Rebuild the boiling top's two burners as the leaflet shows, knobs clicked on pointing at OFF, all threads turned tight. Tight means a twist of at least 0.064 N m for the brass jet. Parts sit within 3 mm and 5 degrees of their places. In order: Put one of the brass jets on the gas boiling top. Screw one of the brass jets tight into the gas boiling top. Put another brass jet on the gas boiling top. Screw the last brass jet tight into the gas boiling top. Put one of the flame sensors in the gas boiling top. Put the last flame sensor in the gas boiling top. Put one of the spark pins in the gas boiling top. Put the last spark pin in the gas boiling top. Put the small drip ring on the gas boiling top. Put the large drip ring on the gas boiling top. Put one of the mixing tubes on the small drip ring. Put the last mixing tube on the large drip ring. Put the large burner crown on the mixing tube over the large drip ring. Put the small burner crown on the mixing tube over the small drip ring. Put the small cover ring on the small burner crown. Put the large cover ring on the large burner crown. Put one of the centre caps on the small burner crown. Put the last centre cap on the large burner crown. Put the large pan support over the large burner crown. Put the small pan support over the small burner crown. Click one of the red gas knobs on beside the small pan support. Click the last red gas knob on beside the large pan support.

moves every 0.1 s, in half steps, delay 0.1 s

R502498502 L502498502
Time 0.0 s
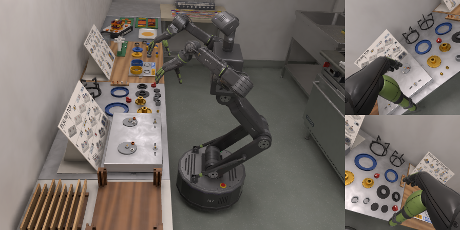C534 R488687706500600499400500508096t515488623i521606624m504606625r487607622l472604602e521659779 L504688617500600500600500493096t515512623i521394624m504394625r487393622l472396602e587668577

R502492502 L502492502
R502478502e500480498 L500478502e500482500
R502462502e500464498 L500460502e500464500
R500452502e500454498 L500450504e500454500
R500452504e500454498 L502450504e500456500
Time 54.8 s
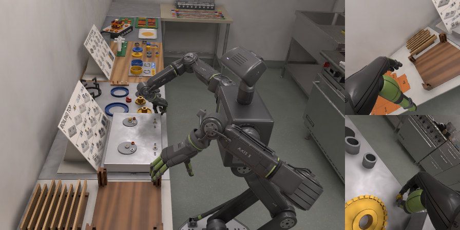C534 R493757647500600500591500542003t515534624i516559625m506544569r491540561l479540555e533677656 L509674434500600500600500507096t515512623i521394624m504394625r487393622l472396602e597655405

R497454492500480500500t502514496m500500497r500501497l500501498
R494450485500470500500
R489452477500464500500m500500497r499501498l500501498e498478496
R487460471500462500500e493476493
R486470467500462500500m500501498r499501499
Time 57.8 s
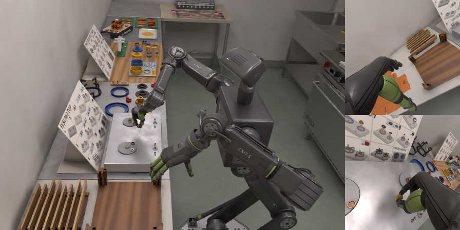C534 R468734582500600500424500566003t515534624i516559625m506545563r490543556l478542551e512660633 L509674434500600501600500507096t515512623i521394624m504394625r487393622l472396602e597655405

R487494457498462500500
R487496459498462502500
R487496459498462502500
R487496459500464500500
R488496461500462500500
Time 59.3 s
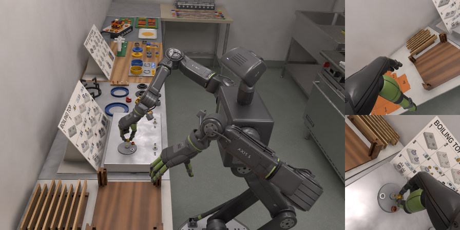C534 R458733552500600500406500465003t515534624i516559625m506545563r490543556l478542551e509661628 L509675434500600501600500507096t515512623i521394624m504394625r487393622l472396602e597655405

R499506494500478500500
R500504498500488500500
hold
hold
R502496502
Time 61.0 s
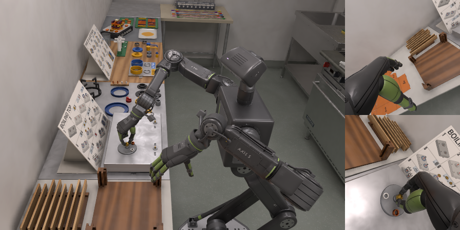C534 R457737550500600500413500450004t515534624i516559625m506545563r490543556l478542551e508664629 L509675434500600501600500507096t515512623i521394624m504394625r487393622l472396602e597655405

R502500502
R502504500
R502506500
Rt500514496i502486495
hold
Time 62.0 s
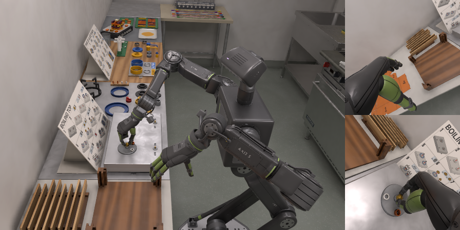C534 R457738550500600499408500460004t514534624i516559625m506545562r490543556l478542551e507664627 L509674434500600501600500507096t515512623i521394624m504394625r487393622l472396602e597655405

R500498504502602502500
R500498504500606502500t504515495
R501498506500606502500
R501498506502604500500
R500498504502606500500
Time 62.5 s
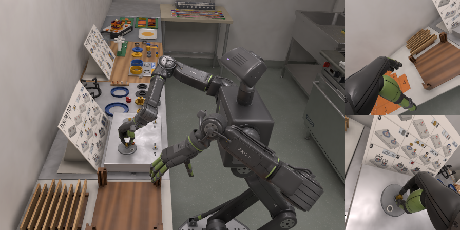C534 R457738550500600499412500548004t515533624i516559625m506545562r490543556l478542551e499664608 L509675434500600501600500507096t515512623i521394624m504394625r487393622l472396602e597655405

R502498504502606500500e485518421
R503496506500606500500
R503498506500606500500e495514434
R503498506502604500500e499510436
R504496504502606500500e501512441
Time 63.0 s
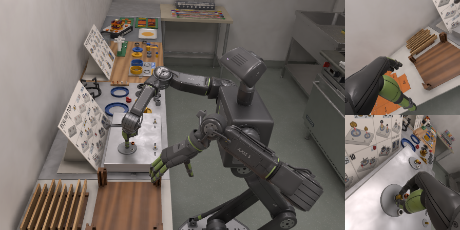C534 R458738550500600499491501600004t516533625i516558625m506545562r490543556l478542551e495669589 L509675434500600501600500507096t515512623i521394624m504394625r487393622l472396602e597655405

R504496504500606500500
R502496504500600500500t502512496i501492497
R502496504500566500500t500504499i500497499
R504498504498532500500t500499500i500501500
Rt501497500i500503500
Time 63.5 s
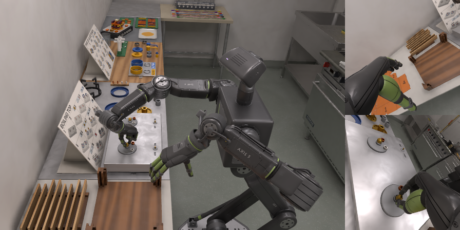C534 R458738550501600501570499571005t515532625i516559625m506545562r490543556l478542551e495676579 L509675434500600501600500507096t515512623i521394624m504394625r487393622l472396602e597655405

R502498504t501496500i500505500
R500498504500500500500t500496499i499507500m500499505r500498504l501498503
Rm500499504l501497504
Rt499499500m500499507r500498507l500499503
Rm500500504r500500504l500499502
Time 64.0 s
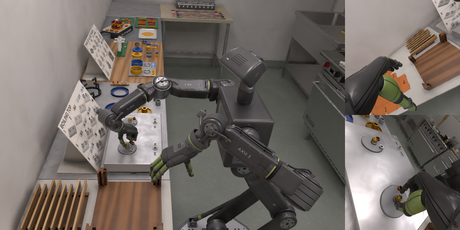C534 R458738550501600500574499568014t516526624i515566625m506544566r490541559l479540553e495676579 L509675434500600501600500507096t515512623i521394624m504394625r487393622l472396602e597655405

Rm500501504r500500504l500500502
R502500502500492502500t500501500m500500502
R502504500500478500500m500500502r500500502l500500502
R500504500498452500500m500500502r500500502
R500500502498424500500m500500502l501500502
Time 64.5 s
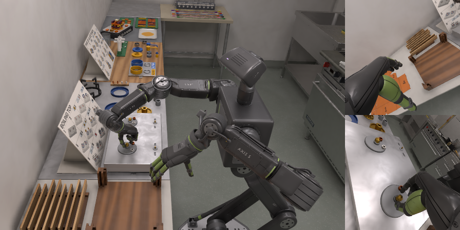C534 R458739550500600500568499573014t515527625i515567625m506544571r490541564l478540557e495676579 L509675434500600501600500507096t515512623i521394624m504394625r487393622l472396602e597655405

R500498504500406500500m500500502r500499501
R500498504500400500500
R500498502500400500500m500500501l500500501
R500498502498400500500e509454543
R500498502498400500500
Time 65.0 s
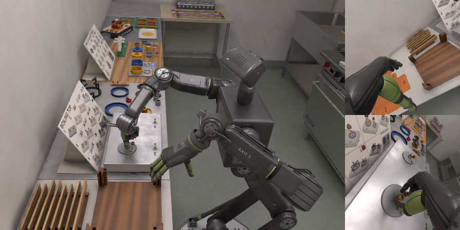C534 R457739550500600500492500600014t515527625i515567625m507544574r490540566l479540559e496667586 L509675434500600501600500507096t515512623i521394624m504394625r487393622l472396602e597655405

R500498502500400500500
R502498500500400500500
R502498500500402498500
R502498500500400498500
R502498500498400500500
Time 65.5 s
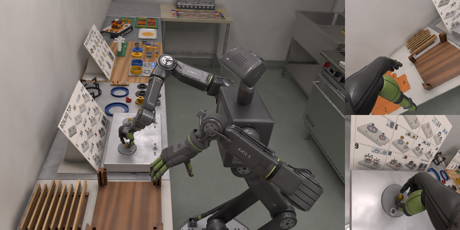C534 R457739550500600500415500553014t515527625i515567625m507544574r490540566l478540559e499658603 L509675434500600501600500507096t515512623i521394624m504394625r487393622l472396602e597655405

R502498500498400500500
R502500502498400500500e530500573
R502498502498410500500t500505500i500496500
R502498500498424498500e520492532
R500498500498434498500t500505500i500496500
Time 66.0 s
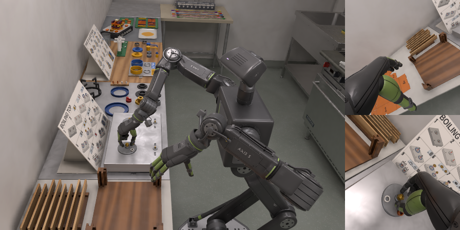C534 R457739549500600500406500465012t515528625i515566625m507544574r490540566l478540559e507658623 L509674434500600501600500507096t515512623i521394624m504394625r487393622l472396602e597655405

R500498502498448500500t500505500i501495500e507490505
R498496502498470502500t499500500
Rt500499499i501495500
Ri500495500
R502500502500508500500i500495500
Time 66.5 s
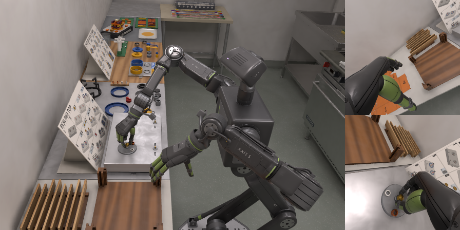C534 R457739549500600500426500432007t515530625i516559625m507544574r490540566l478540559e509656625 L509675434500600501600500507096t515512623i521394624m504394625r487393622l472396602e597655405

R504500502502532498500t500507499i500497499e494522505
R504500502502554500500t501513497i502492496m500500497r500500497l500500498e489544507
R500498504500568502500t502517495i502487494e486542500
R500498504500584502500t503515496m500500497r500500497l501500497
R500496504500596500500m500500497r500500497
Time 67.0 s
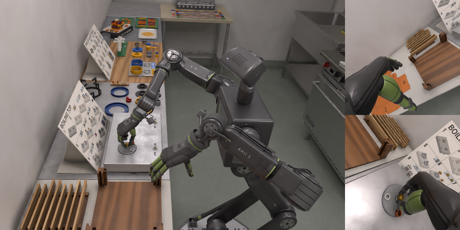C534 R457739549501600500408501461004t514532624i516558625m507544572r490540564l478540558e507662625 L509675434500600501600500507096t515512623i521394624m504394625r487393622l472396602e597655405

R500496504500602502500m500500497r500500497l501501498
R500496504502604502500m500500497r500500497l500501498e468498413
R503496506502606500500
R503496506500604500500t501514496m500500497r500501497l500500498e478504412
R502496504502604500500
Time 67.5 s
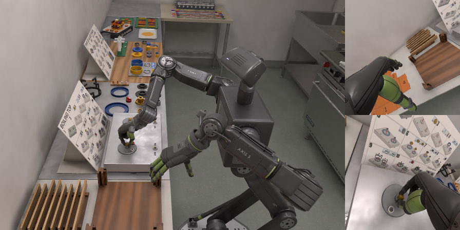C534 R457739550501600499414501551004t515532624i516558625m507544568r490540560l479541554e499664607 L509675434500600501600500507096t515512623i521394624m504394625r487393622l472396602e597655405

R502496504502604502500m500500497r500501498l500501498
R504496504502604502500
R504496504500602500500m500501498r500501499l500501498
R504496504500602500500e496526444
R506496503502602500500e500518446
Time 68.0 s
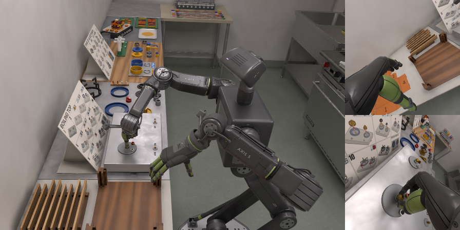C534 R457739550500600500494500600004t515532624i516558625m507544564r490541557l478542552e495670588 L509675434500600501600500507096t515512623i521394624m504394625r487393622l472396602e597655405

R506496501502602500500m500500499r499501499
R506494501500596500500t501510497i502490496
R504496502500566500500t500504499i501496499r500501500
R504496502500532502500t499499500i500501500m500500501r501499501
R504496502500510502500t499497500i499503500
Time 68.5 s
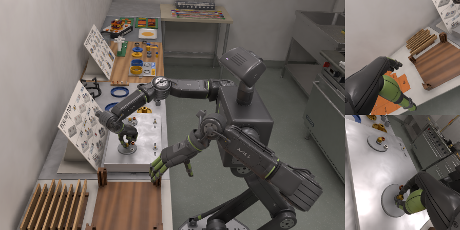C534 R458739550501600500571499571005t516532624i516558625m507545563r490542556l478542551e495677579 L509675434500600501600500507096t515512623i521394624m504394625r487393622l472396602e597655405

R502496502498496500500t499496500i499505500
R500498502498456500500t500495500i499508500m500498503r500499502l500498504
R498500504498414500500t500498500i499506500m500499504r499499506l500499503
R498498504500394500500i500503500m499499507l501498505e502456522
R498496504500392500500m499500506
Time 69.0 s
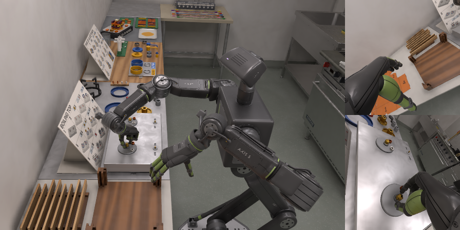C534 R458739550500600500549500587014t515526625i515566625m507544566r490540560l478540553e495674581 L509675434500600501600500507096t515512623i521394624m504394625r487393622l472396602e597655405

R500498504500392500500m500500505r500500502l500500502
R500498502498392500500r500500502l500500502
R500498502498392500500m500500502r500500502
R500498502500394500500r500500502l500500502
R502500500500394500500l500500502
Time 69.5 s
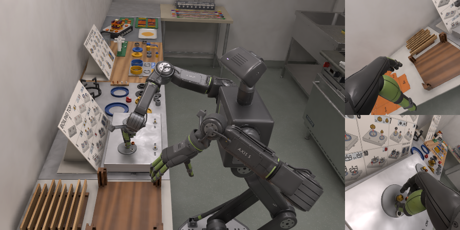C534 R457739550500600500452500587014t515526625i515567625m507543573r490540565l478539558e497663594 L509675434500600501600500507096t515512623i521394624m504394625r487393622l472396602e597655405

R502500498500392498500e521478580
R502498500498392498500
R502498500498392500500
R502500502498394500500
R502498500498398500500t500506500i500496500e529502563
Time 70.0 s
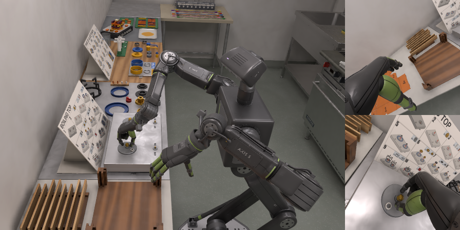C534 R457739549501600500400501506014t515526625i515567625m506543574r490540566l478539560e503659615 L509675434500600501600500507096t515512623i521394624m504394625r487393622l472396602e597655405

R502498500498416500500e522490536
R500498502498436500500t500506500i500495500
R500498502498444498500t500501500i500495500
R500498502498448500500i500495500
R498496502498468500500t500500499i501495500e502500504
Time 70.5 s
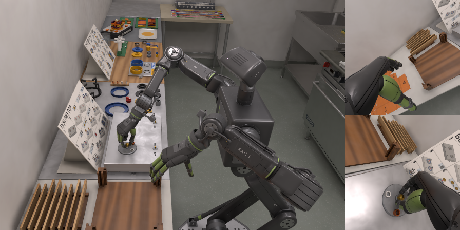C534 R458739549501600500423501437007t515531625i516562625m506543574r490540566l478539560e508657625 L509675434500600501600500507096t515512623i521394624m504394625r487393622l472396602e597655405

R498498502500488500500i501495500
Rt500505499i500497499
R502498502500502500500t501511497i501494497m500500499r500500499l501500499
R504498504500520500500t501516496i502489496m500500497r500500497l501500497e500504502
R502498504500542500500t501517495i502487495e496516504
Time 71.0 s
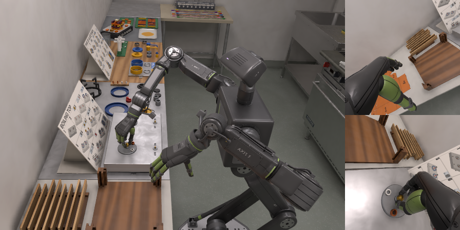C534 R457739549501600500432500426005t515531624i516557625m506543574r490540566l478539559e508657626 L509675434500600501600500507096t515512623i521394624m504394625r487393622l472396602e597655405

R500498502500554500500m500500497r500500497l501500497e492532505
R500498502500558502500t502514496m500500497r500500497e488542501
R500498504500576502500m500500497l500500498e480536482
R500496504500596500500m500500497r500500497l500500498
R500496504502606500500
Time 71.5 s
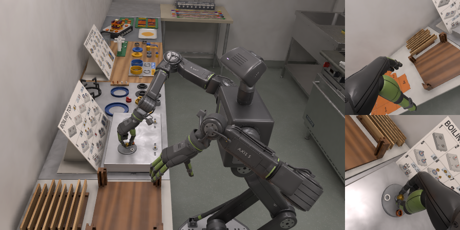C534 R457739549500600500405500469003t515532624i516558625m506544569r490540561l479539555e506665625 L509674434500600501600500507096t515512623i521394624m504394625r487393622l472396602e597655405

R500496504502608502500m500500497r500501497l500501498
R502496504502608502500
R503496506502608500500t502515495m500500497r500501498l500501498e476500408
R503496506500608500500
R504496504502606500500
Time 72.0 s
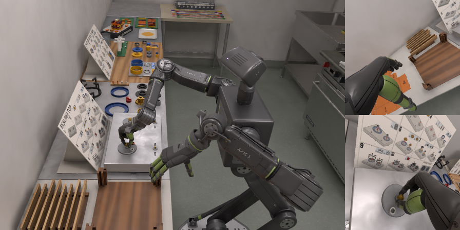C534 R457739550500600499422501563004t515532624i516558625m506544565r490541557l478540552e498666604 L509675434500600501600500507096t515512623i521394624m504394625r487393622l472396602e597655405

R504496504502606500500m500501499r500501499l500501499
R504496504502606500500e494518428
R504496504500606500500e499510436
R506494503500606502500t502514496r499502499e500510444
R506494501500606502500
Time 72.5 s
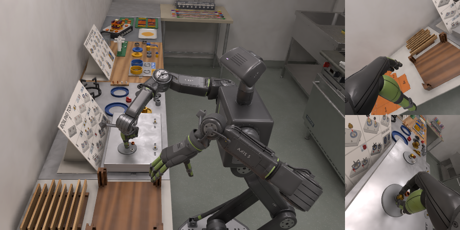C534 R457740550501600500511500599004t515533624i516558625m507545563r490542556l478542551e495671585 L509675434500600501600500507096t515512623i521394624m504394625r487393622l472396602e597655405

R504496502500600500500t501511497i502490497r500501500
R504496502500566500500t500504499i501496499r500499500
R504494502500532500500t499499500i500501500
Rt499497500i499503500r500499500
R502496502500502500500t500496500i499505500
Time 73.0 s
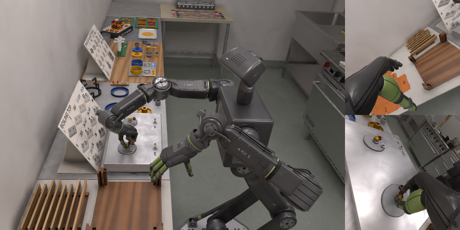C534 R458739550501600500573500568006t516531625i516559626m507545563r490542556l478542551e495677579 L509674434500600501600500507096t515512623i521394624m504394625r487393622l472396602e597655405

Rt500495500i499507500m500498503r500498503l500499504
Rt500497500m500499507r500499506l500499503
Rt500499500m500499507r500499505l501498505
Rm500500503l500500503
R502500504m500500502r500500502l500500503
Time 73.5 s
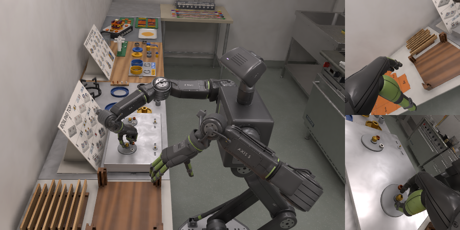C534 R458739550501600500574499567014t515526625i515567626m507543569r490541561l478540554e495677578 L509675434500600501600500507096t515512623i521394624m504394625r487393622l472396602e597655405

Rm500500502r500500502l500500502
Rr500500502
Rm500500502r500500502l501500501
Rm500500502r500500502l501500501
Rr500500502
R500498502500476500500m499501502l500499501
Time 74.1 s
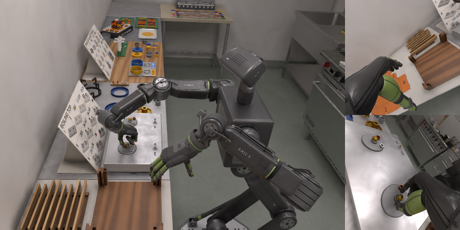C534 R458739550501600500574500567014t515526625i515567626m507543573r490540565l479540558e495677579 L509675434500600501600500507096t515512623i521394624m504394625r487393622l472396602e597655405

R500498504498434500500
R500498504498404500500e502456520
R500498504500394500500
R500496502500392500500
R500496502498392500500
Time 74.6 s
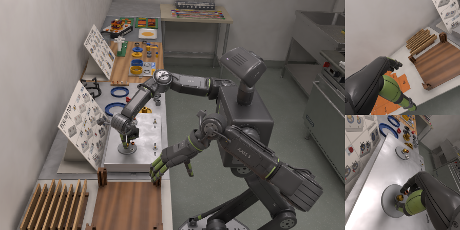C534 R457739550500600500511500599014t515526625i515567626m506544574r490540566l478539559e495670583 L509675434500600501600500507096t515512623i521394624m504394625r487393622l472396602e597655405

R500498502498392500500
R500500502500392500500
R500500500500392500500
R502498500500392500500
R502498500498392498500
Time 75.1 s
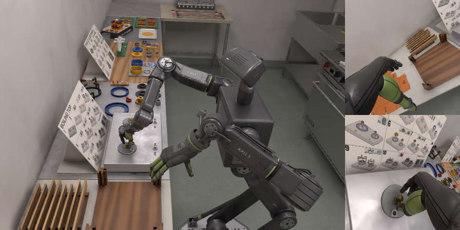C534 R457739550500600500422500562014t515526625i515567626m506544574r490540566l478539559e498660599 L509675434500600501600500507096t515512623i521394624m504394625r487393622l472396602e597655405

R502498500498392498500e528490587
R502498500498392500500
R504498500498394500500
R502500502498406500500t499506500i500494500
R500498502498426500500e519486526
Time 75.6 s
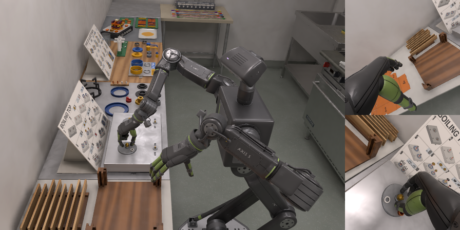C534 R457739549501600500405501468014t515526625i515567626m506544574r490540566l478539559e506659621 L509675434500600501600500507096t515512623i521394624m504394625r487393622l472396602e597655405

R500498502498442500500t500506500i501494500
R500496500500448500500t500506500i501494500
R500498500500458500500t500501500i500494500
R500498502498476500500t500504499i500497499
R500498502t501510497i501493497m500500498r500500499l500500499
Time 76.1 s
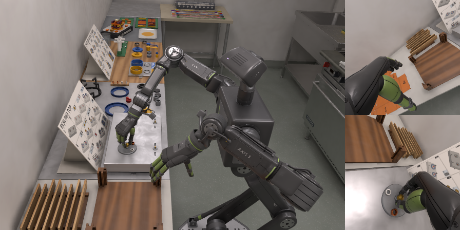C534 R457739549500600500431500427006t515531625i516559626m506544574r490540566l478539559e508657625 L509675434500600501600500507096t515512623i521394624m504394625r487393622l472396602e597656405

Rt501516495i502489495m500500497r500500497l501500497
R502498502500508500500t501517494i503487495e500508504
R502498502502530500500i502487495m500500497r500500497l501501497e499516506
R502498502502548500500m500500497r500500497e495526507
R500496502500554502500t501515495m500500497r500500497l500500498e490532499
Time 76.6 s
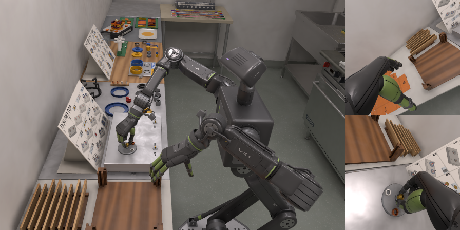C534 R457739549501600500423501437003t515533624i516558625m506544571r490540562l479540556e508660627 L509674434500600501600500507096t515512623i521394624m504394625r487393622l472396602e597656405

R498496502500568502500m500500497r500500497l500500498
R498496504500586502500
R498496504500598502500m500500497r500501497l500501498
R498496504500604502500
R499496506500608500500m500500497l500501498
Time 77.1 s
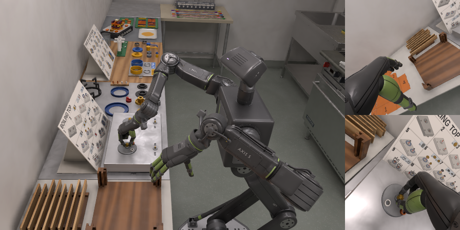C534 R457740549500600500400500506004t515533624i516558625m506544566r490541558l479540553e503664620 L509675434500600501600500507096t515512623i521394624m504394625r487393622l472396602e597656405

R501496506502608500500t502516495m500500497r499501499
R501496506502608500500e476510408
R503496506502606500500
R503494506502606500500i502488496m500501499r500501499l500501500
R503494506502608500500
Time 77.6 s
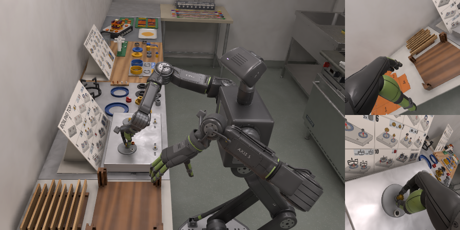C534 R457740550500600500450500587004t514532625i516558625m506545563r490542557l478541551e496667598 L509675434500600501600500507096t515512623i521394624m504394625r487393622l472396602e597655405

R505496506500608500500e494516430
R504496504500608500500e501508439
R504494504500608500500e499514442
R504494502500608500500
R504494502500590500500t501509498i501493498
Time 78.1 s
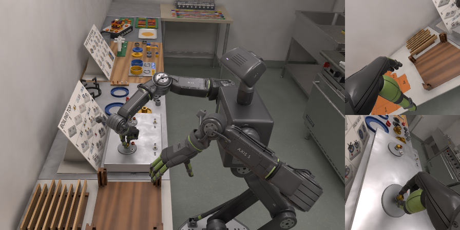C534 R457740550500600500546500589004t514532624i516558625m506545563r490542556l478542551e495672581 L509675434500600501600500507096t515512623i521394624m504394625r487393622l472396602e597655405

R504494502500552500500t500501500i500499500
R504494502500522500500t500498500i500502500
R504496502t501496500i500504500
R502498502498480500500t501494499i499508499m500500502r500499502l500499501
R500500504498438500500i499507500m500499503r500499504l501498503
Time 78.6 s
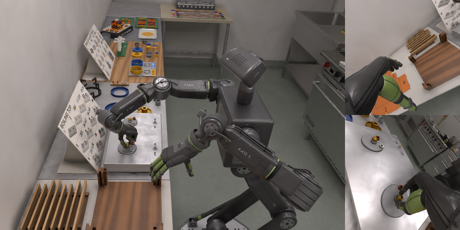C534 R458739550501600500573499568010t514529625i516561626m506545563r490542556l478542551e495677578 L509674434500600501600500507096t515512623i521394624m504394625r487393622l472396602e597656405

R498500504498406500500t500499500m500498507l501498506
R498498504500392500500m500499504r500499506l500500504
R500498502500392500500m500498505l500500502e506452536
R500498502498392500500m500499504r500499504l500500502
R500498502498394500500r500500502
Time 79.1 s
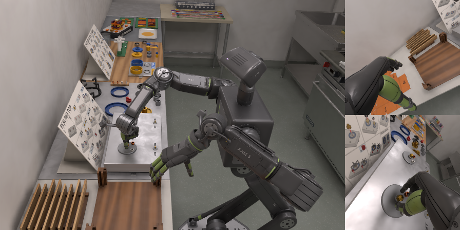C534 R457739550500600500492500600014t515526625i515567626m506543570r490540564l478540557e496668585 L509674434500600501600500507096t515512623i521394624m504394625r487393622l472396602e597655405

R500498502500392500500m500500502r500500502
R502498500500392500500m500501502l500500501
R502498500500392498500
R502498500498392498500
R502498500498392500500m500501501l501499501e528490587
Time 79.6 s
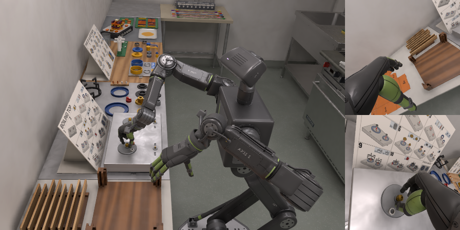C534 R457739550501600500412501547014t515526625i515567626m506543573r490540566l478540559e499659603 L509675434500600501600500507096t515512623i521394624m504394625r487393622l472396602e597655405

R502500500498392500500
R502500500498394500500
R502498502498406500500t500506500i500494500
R500498502498424500500e519486528
R500498502498440498500t500506500i500494500
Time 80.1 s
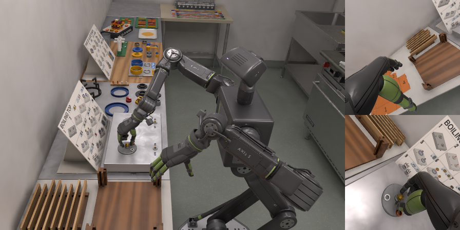C534 R457739549500600500410500456010t515529625i515564626m506544574r490540566l479539560e507659624 L509674434500600501600500507096t515512623i521394624m504394625r487393622l472396602e597656405

R502498500500448500500t500501500i501494500
R500498500498454500500i501494500
R500496502498472500500t500503499i500498499
Rt501510497i501494497m500500499r500500499l500500499
Rt501516495i501490496m500500497r500500497l500500497
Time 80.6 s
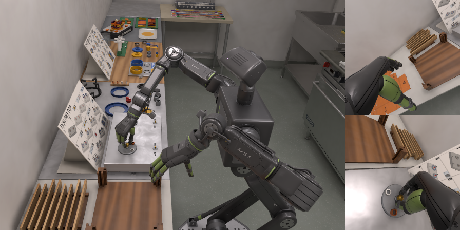C534 R457739549501600500433500426006t515531625i516559626m506544574r490540566l479539559e509657626 L509675434500600501600500507096t515512623i521394624m504394625r487393622l472396602e597656405

R500498502500508500500t501517494i502487495l501500497e500506504
R502498502502528500500t501516495m500500497r500500497e498514504
R500498502502546500500m500500497r500500497l501501498e494524505
R500498502500556502500i502486495m500500497r500500497l500500498e492530505
R498496504500566502500m500500497r500500497l500500498
